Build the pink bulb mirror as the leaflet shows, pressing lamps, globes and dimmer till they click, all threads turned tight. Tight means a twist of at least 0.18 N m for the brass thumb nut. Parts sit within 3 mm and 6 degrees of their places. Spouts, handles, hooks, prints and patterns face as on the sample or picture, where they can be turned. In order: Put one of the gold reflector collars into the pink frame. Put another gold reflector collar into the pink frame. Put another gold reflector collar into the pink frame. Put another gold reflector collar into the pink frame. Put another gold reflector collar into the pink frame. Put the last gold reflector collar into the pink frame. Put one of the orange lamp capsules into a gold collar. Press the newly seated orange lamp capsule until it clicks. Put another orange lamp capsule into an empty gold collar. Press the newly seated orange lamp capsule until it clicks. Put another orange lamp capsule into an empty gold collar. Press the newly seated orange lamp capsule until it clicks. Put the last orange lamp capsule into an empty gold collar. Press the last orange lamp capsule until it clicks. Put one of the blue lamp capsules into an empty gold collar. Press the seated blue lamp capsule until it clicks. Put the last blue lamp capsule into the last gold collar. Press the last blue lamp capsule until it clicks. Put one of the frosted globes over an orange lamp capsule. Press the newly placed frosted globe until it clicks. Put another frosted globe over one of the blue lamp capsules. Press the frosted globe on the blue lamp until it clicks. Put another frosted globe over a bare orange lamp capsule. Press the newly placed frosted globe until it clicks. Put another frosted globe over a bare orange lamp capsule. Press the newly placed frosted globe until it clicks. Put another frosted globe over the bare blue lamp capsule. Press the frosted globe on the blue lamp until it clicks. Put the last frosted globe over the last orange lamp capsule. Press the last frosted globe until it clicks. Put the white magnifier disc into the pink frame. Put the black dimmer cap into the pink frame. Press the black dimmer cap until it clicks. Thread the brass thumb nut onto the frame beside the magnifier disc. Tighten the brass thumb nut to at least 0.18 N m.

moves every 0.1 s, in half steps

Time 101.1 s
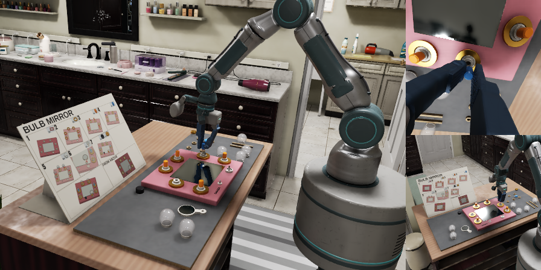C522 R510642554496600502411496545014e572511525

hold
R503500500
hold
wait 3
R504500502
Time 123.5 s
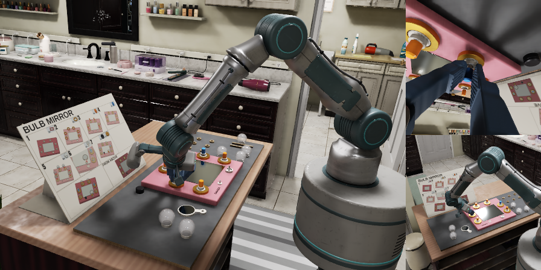C522 R488644497497579561400495502013e554526475

R503506500
R503504500
R503504500
R503504500
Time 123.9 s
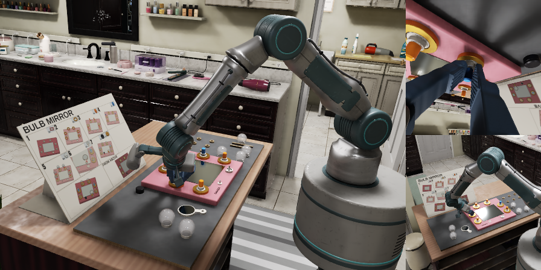C522 R488645497497579561400495502013e553527475

hold
hold
hold
R503500500500500500514
hold
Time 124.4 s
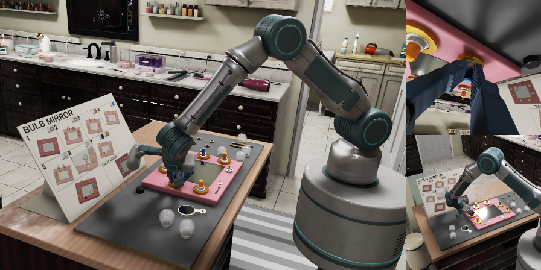C522 R488645497497579561400495502017e553527475

hold
hold
hold
hold
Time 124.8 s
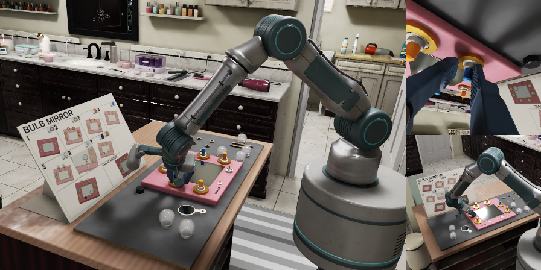C522 R488645497497579561400495502027e553527475

R500500500
R497500500
R498496501486500499500
R501494502470500499500
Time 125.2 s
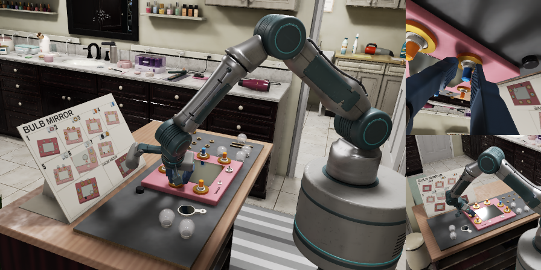C522 R487645497498583556400496503027e553526476

R501488504463502500500
R503490503463502500500
R501490502463500500500
R503490500462500499500
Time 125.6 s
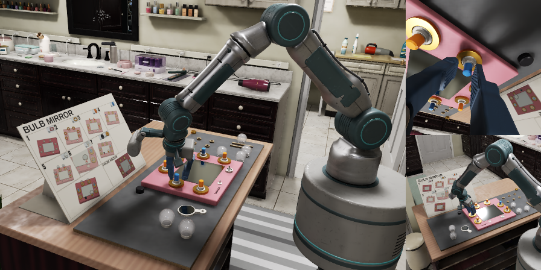C522 R487642498498594533400497504027e557519485

R503488500462502499500
R503488500462502499500
R503486500462500499500
R506488500465500499500
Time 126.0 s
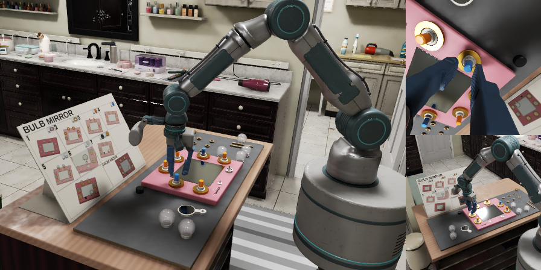C522 R487640498500600507400500506027e560516494

R517494498477500501500
R530500498
R526510496
R513520500
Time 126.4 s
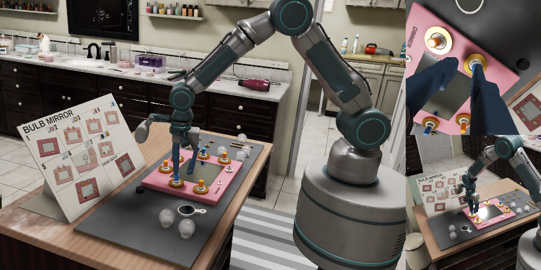C522 R491640497499600500400499506027e563513497

R503532500
R501538502
R503540500
hold
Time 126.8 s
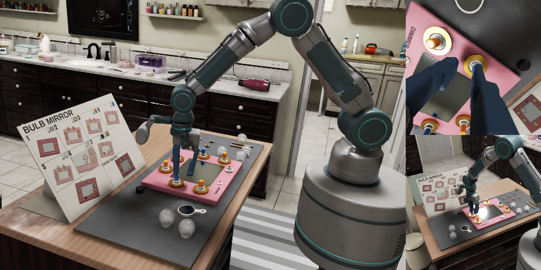C522 R491641497498600500400498506027e562514497

hold
R501518502
R503502503
R508490509
R517480520500500500527
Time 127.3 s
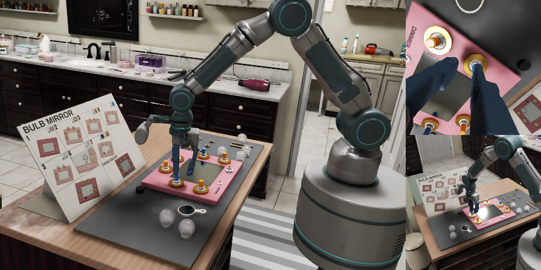C522 R491640498500600500400500506027e562514497

R536468535500502500500
R549462551
R559470565
R565482576500502500500
